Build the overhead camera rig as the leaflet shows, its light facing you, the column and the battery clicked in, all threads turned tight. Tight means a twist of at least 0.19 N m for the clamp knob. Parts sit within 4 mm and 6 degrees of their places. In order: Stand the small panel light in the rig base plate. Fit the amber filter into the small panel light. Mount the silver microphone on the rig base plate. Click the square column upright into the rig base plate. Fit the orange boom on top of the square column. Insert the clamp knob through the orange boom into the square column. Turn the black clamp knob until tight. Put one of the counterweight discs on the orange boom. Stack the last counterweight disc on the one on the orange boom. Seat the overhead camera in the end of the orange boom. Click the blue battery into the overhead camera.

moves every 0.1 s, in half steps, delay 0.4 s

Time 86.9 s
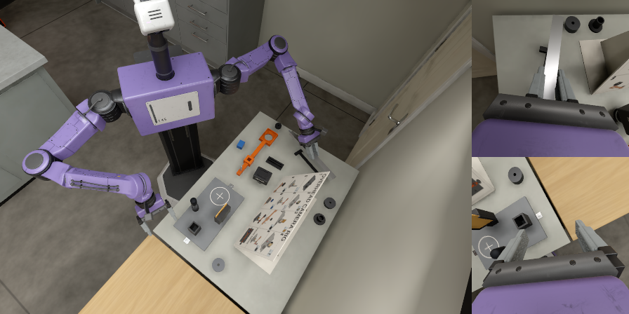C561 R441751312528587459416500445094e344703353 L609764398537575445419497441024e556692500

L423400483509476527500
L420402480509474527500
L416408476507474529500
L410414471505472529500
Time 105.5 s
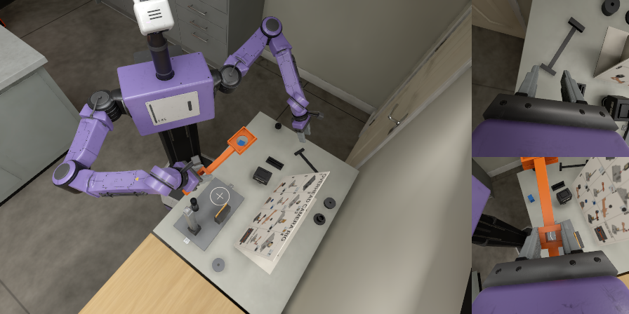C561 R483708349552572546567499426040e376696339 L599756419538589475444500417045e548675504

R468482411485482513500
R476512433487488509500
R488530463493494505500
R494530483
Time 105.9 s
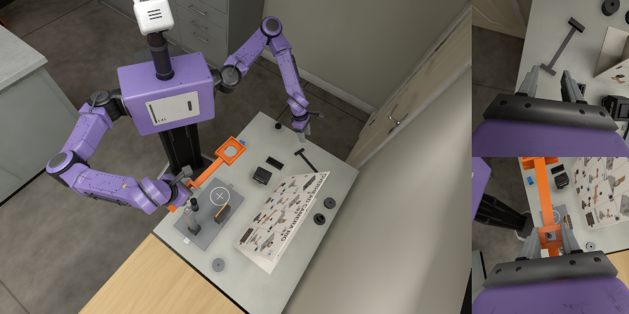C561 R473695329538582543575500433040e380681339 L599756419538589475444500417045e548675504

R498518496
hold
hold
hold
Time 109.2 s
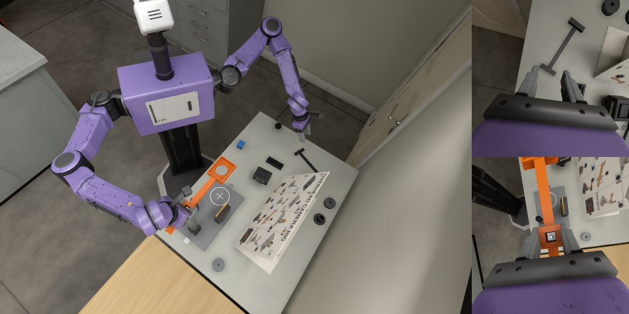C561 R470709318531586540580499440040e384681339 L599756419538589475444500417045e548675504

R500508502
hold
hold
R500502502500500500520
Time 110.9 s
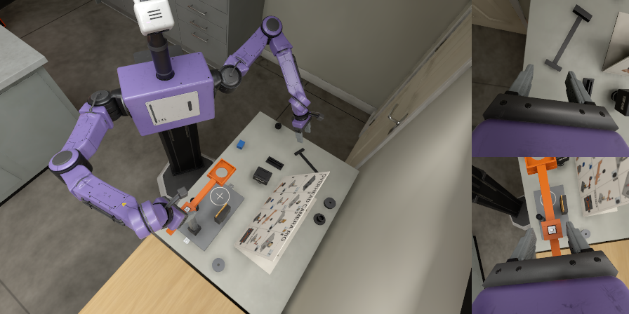C561 R467704316532586539578499437060e383679340 L599760424531593478438503422064e548674504

R479482550500542502500 L428530582521526516500e469466507
R479482550500544502500 L422522585516520518500e458466514
R479482550502544502500 L426516581512514517500e456468514
R481484548502542502500 L437510574510510517500
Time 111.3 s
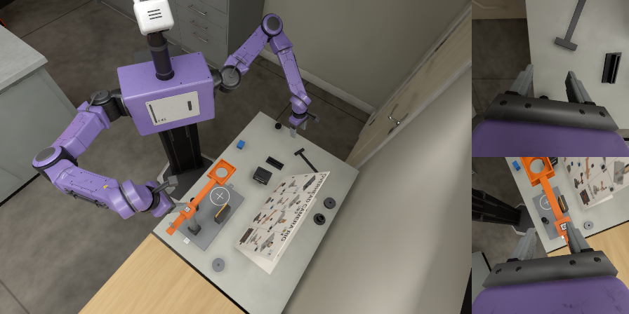C561 R462696322540587530560500420060e371678341 L593768436518598489424507436064e547671503

R481484546502542502500 L454506556507506515500
R482484544502542502500 L470504539505502511500
R481484546502544502500
R479484546500544502500 L495502510502500502500
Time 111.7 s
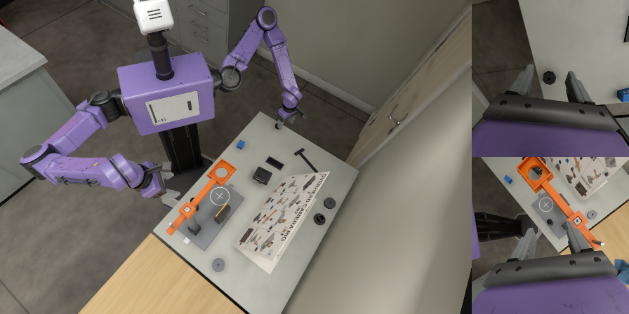C561 R458693332546587518535501406060e361680344 L579772451507600497416504446064e540665506

R479484546500542502500
R479482546500542502500e485492511 L500500500
R479482548502542502500e487488511
R477484548502544502500e489484511
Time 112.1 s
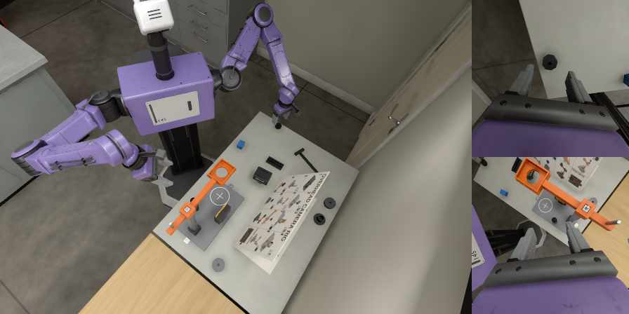C561 R455690340548588505508501400060e354679347 L574773458501600500415500448064e535662507

R477484548502544502500
R475482550500542502500
R475482550500542502500
R475484550500540502500
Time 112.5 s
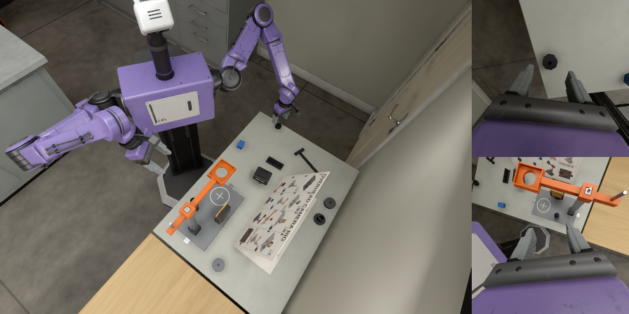C561 R451687348547588493484501401060e350677350 L574773458501600500415500448064e535662507

R479486546502536502500
R482486538502530502500
R487490527502522500500
R490494517500514500500
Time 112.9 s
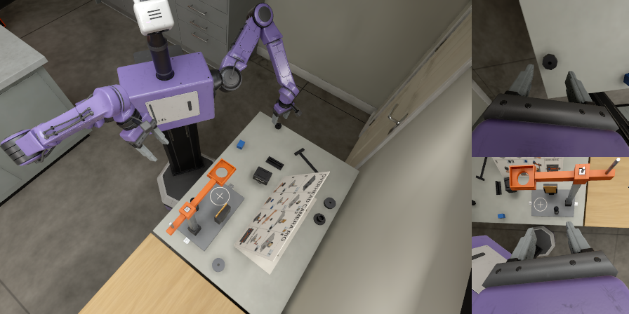C561 R446684358541589479454500411060e349672352 L574773458501600500415500448064e535662507

hold
hold
hold
hold
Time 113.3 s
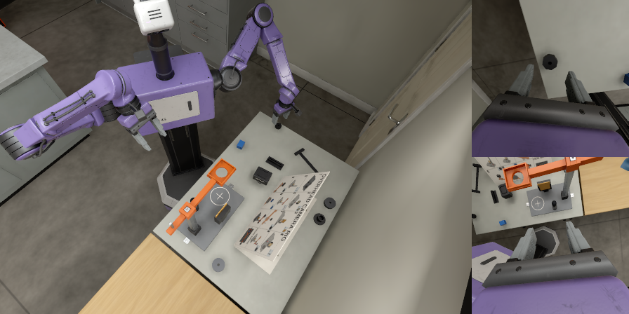C561 R443681365536589472438501422060e350667354 L574773458501600500415500448064e535662507

L504498498
L507498495500502502500
hold
hold
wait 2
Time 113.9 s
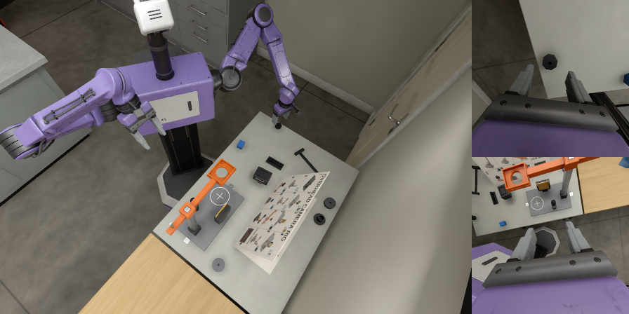C561 R442681365536589471437500422060e350666354 L574773458501600500415500448064e535662507

hold
hold
hold
L502522500
L502544500
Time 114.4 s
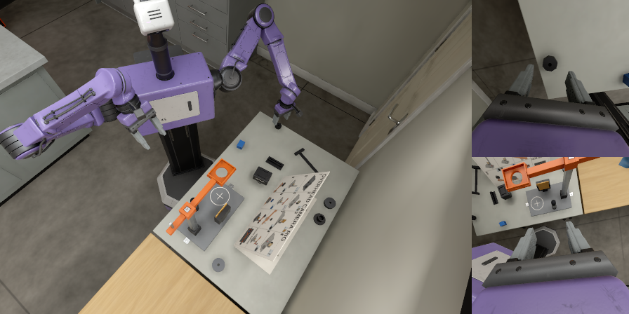C561 R442681365536589471437500422060e350666354 L575773457500600500414500449064e536662507

L500562500
L502564500500500498500e542526484
L502554500
L500536502
L498518500
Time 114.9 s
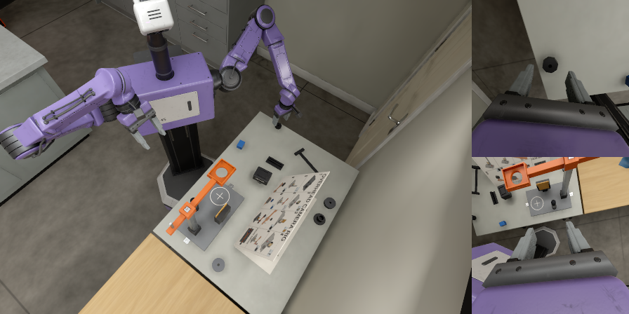C561 R442681365536589471437500422060e350666354 L575776457500600500414500449064e538664506

hold
hold
L500500500500500500460
L500500500500500500460
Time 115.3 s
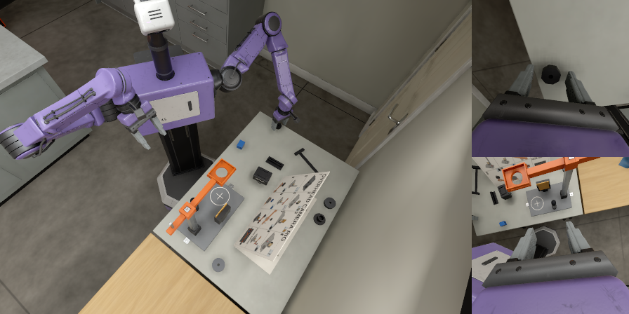C561 R442681365536589471437500422060e350666354 L575787457500600500414500449064e545669504

L500500500500500500460
L500500500500500500490
L500500500500500500490
L500500500500500500490
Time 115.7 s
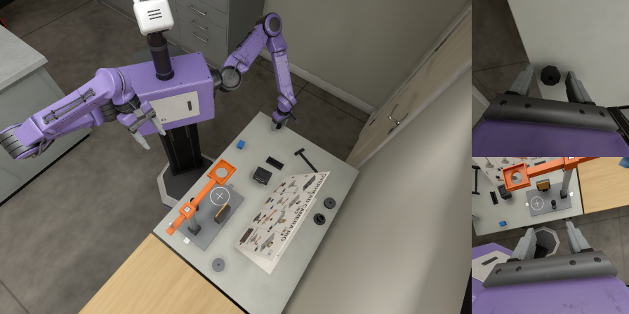C561 R442681365536589471437500422060e350666354 L575788457500600500414500449056e546669504

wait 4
L500474500
L499450494502498502500
L489434471505490509500
L475440443509482515500
R500500500 L466464418512476521500
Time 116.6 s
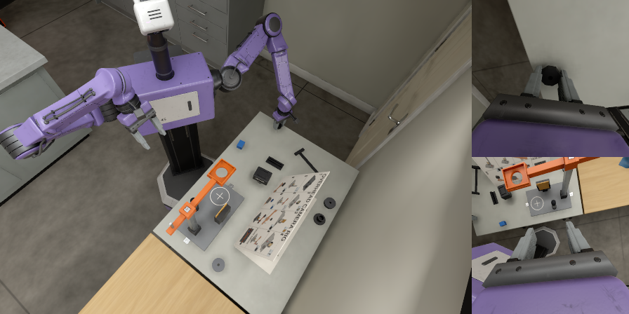C561 R442681365536589471437500422060e350666354 L575788457500600500414500449034e546669504

L463488404512472525500e571532453
L458500392512468525500
L455496387510468523500
L451484383506470517500
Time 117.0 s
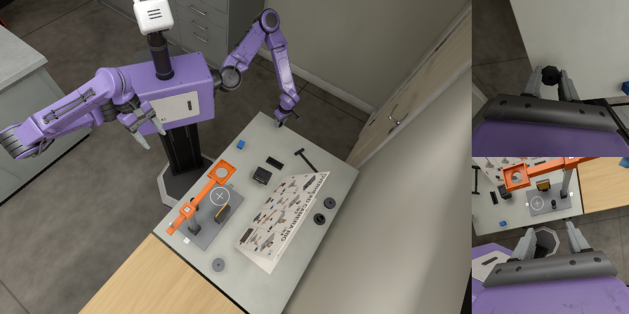C561 R442681366536589471437500422060e350666354 L573777453496600502417498444034e543666504

L449476385505470513500
L447470386503472510500
L449466387503472508500
L450464389501474506500
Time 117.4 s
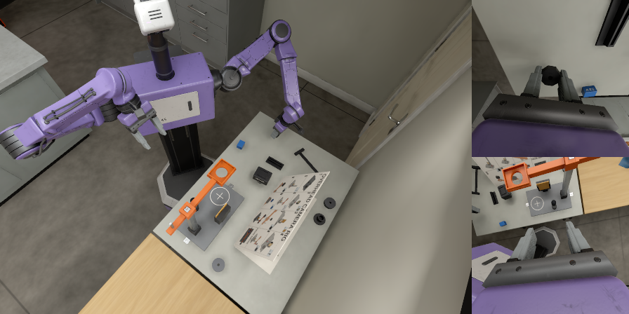C561 R443681366536589471437500422060e351666354 L566776433480598508430491429034e557674495

L450462389502476504500
L450458391500476502500
L448456391500476502500
L448452393502476500500
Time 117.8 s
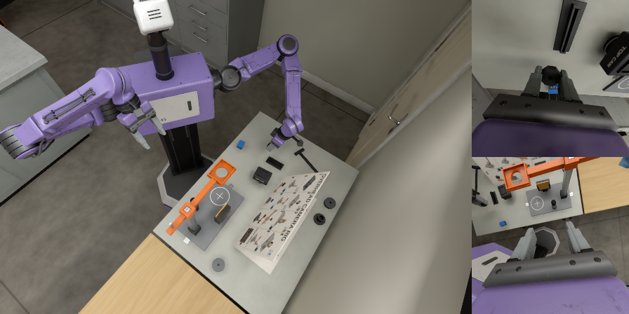C561 R442681366536589471437500422060e351666354 L557770412471596506446489417034e566684485

L450450395502476500500
L450448397502476498500
L447446399504476496500e504542394
L447442401505476494500e497536387
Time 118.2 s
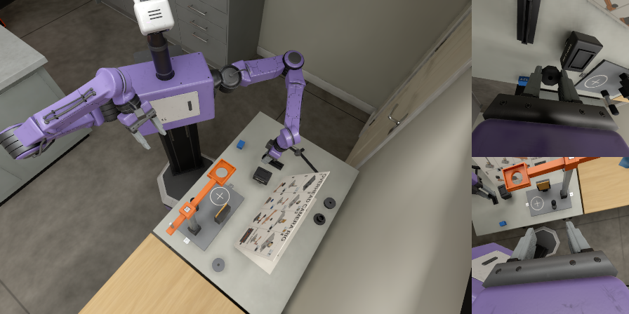C561 R442681366536589471437500422060e351666354 L548763391469595502460489409034e573693472

L445440404507474495500
L447436406507474495500
L446434410509476493500
L446430412509476491500
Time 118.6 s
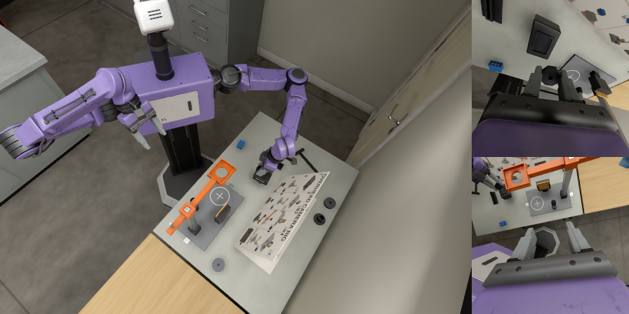C561 R442681366536589471437500422060e351666354 L538753371470595500474491404034e576700453

L444428416509476491500
L441426420509474491500
L437426424509474489500
L432426429509472489500
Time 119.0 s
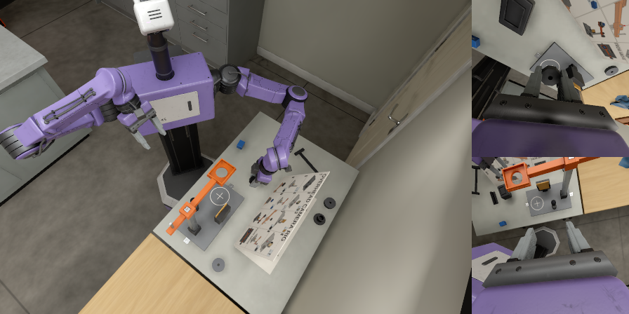C561 R442681366536589471437500422060e351666354 L529741354473596500490497401034e573703431

L426426433507470489500
L421428440507466489500
L415428446505464488500
L410430453503462488500
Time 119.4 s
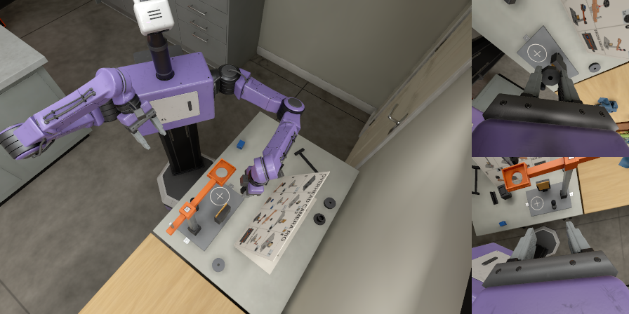C561 R442681366536589471437500422060e351666354 L518728338479598503507505400034e564696410

L405434461499460488500
L403438469499460488500
L402442475497460488500
L402444477497460488500
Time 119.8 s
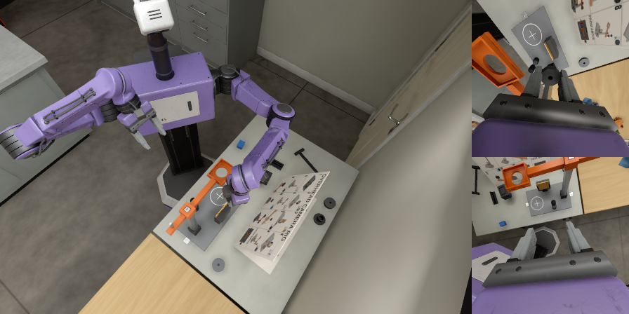C561 R442681365536589471437500422060e351666354 L504714326486599505528509404034e549685394

L406452479497460488500
L421478482497468490500
L443508489497476494500
L471528493498486498500
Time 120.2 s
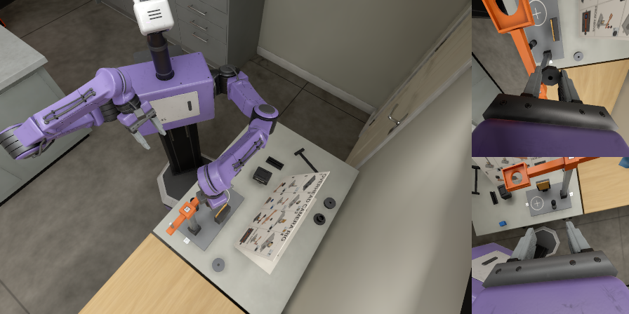C561 R442681366536589471437500422060e351666354 L486702319493600503552506415034e531676385

L490530497500494500500
L500520498
hold
hold
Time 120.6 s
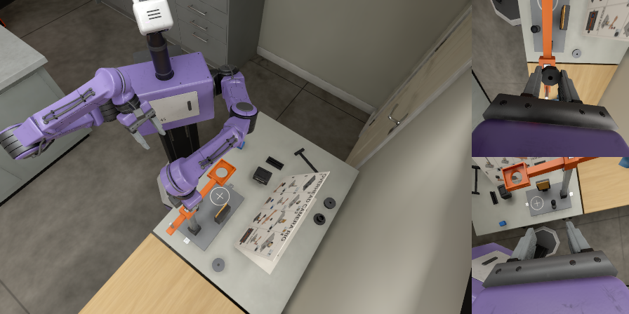C561 R442681366536589471437500422060e351666354 L470697316500600500570500428034e514671382

hold
hold
hold
hold
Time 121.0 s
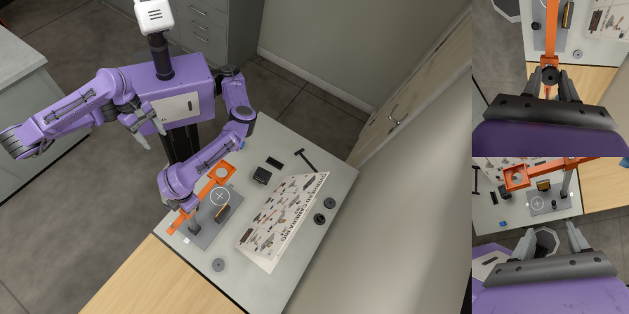C561 R442681365536589471437500422060e351666354 L469702315500600500572500430034e513673381

hold
hold
L500502502
L500504502
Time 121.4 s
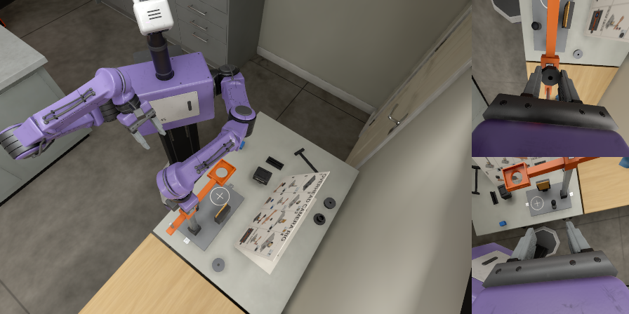C561 R442681366536589471437500422060e351666354 L469701315500600500572500430034e513673381

L500508502
L500510500
L500512500
L500512500
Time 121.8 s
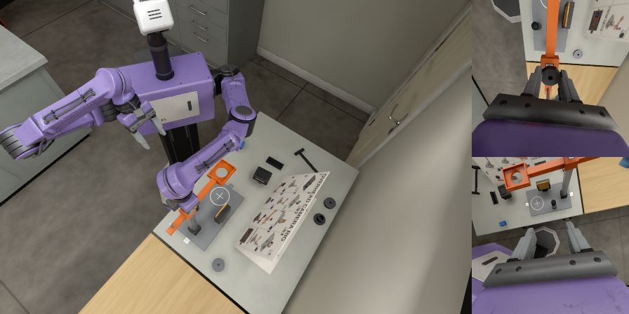C561 R442681366536589471437500422060e351666354 L469702315500600500572500430034e513673381

L500512502
L500500500
hold
hold
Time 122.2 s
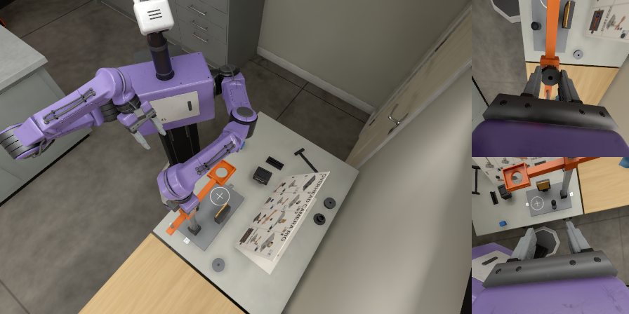C561 R442681366536589471437500422060e351666354 L469703315500600500572500430034e514675381

hold
hold
L500494500
L500490500
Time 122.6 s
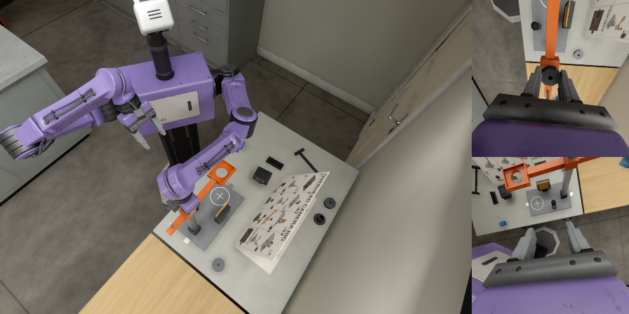C561 R442681366536589471437500422060e351666354 L469703315500600500572500430034e514675381

hold
hold
hold
hold
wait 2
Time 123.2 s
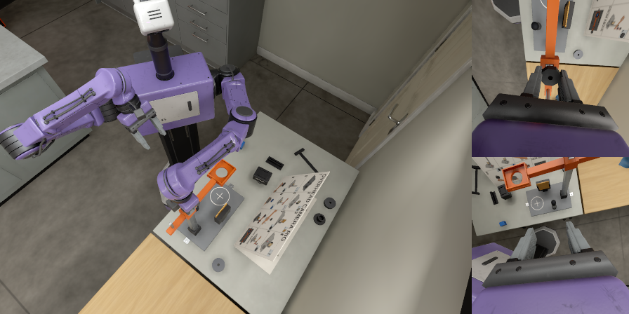C561 R442681365536589471437500422060e351666354 L469702315500600500571500430034e514674381

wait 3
L498502500
L498506500
L498510502
L500510502
L502510500
L502512500
L500512500
